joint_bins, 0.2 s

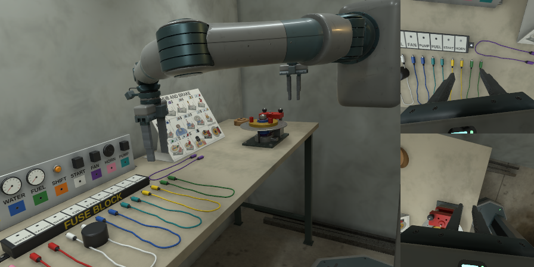R joints 101 61 -101 127 -86 86 141, 477 -309 184, 0 0 -100, -97 -24 0, 30. L joints 93 74 -100 100 -90 83 -131, 535 522 123, -1 -1 -100, 39 -92 1, 77. Torso joints 709. Base. Camera -202 1033 394, 70 -67 -24, -71 -70 -9

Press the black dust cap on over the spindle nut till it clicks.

128 128 128 128 128 128 128 59 123 142 130 119 127 125 123 154 128 128 128 128
